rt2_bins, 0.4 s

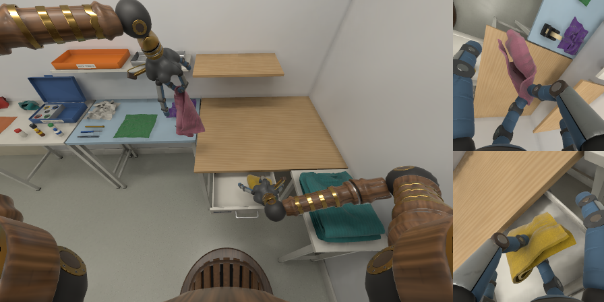R 536 -192 808, 74 -1 -68, -67 -5 -74, 8, tips 0 -11 178, 116 0 177, -2 16 180, -116 0 177. L 744 203 1263, 36 -12 -93, 35 94 1, 0, tips 0 11 176, 116 0 177, 1 -9 175, -115 0 177. Base. Head 0 52. Camera 112 0 1658, 61 0 -79, 0 -100 0

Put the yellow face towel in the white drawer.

0 127 127 120 125 130 128 255 128 128 128 128 128 128 128 128 128 128 128 128 128 128 128 128 128 128 254 128 128 128 128 128 128 128 128 128 128 128 128 128 128 128 128 128
